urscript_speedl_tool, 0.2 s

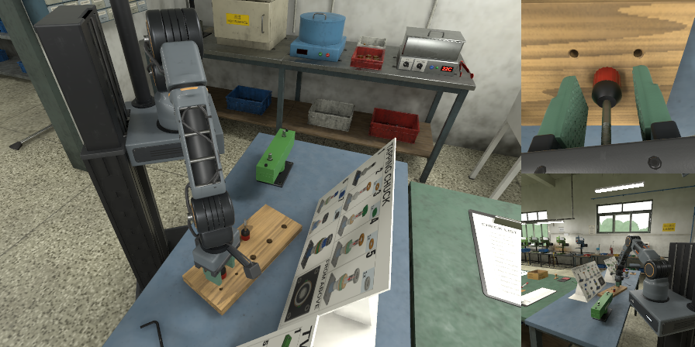R -84 596 391, 0 100 0, -50 0 -87, 41. Base. Camera 645, 1 63 78, 100 -1 0

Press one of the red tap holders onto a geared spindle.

speedl(in_tool([0.000, 0.000, 0.010, 0.00, 0.00, 0.00]), a=5)
rq_move(144)
set_base([0.000, 0.000, 0.00])
